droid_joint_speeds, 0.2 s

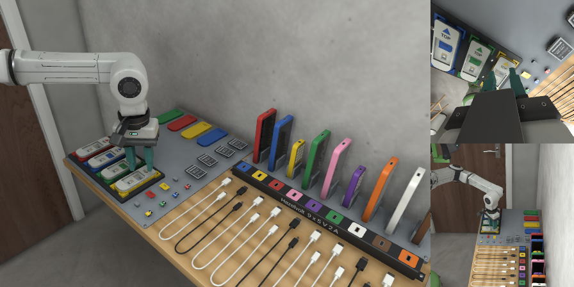R joints -78 69 103 108 -66 -85 -75, 693 124 50, 0 1 -100, 66 -75 0, 32. Torso joints 510. Base. Camera 364 -412 544, 61 54 -58, 67 -74 2

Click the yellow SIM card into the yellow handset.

[0.27, 0.02, 0.05, 0.05, -0.03, 0.05, 0.33, 0.66, 0.001, 0.000, 0.000, 0.00]
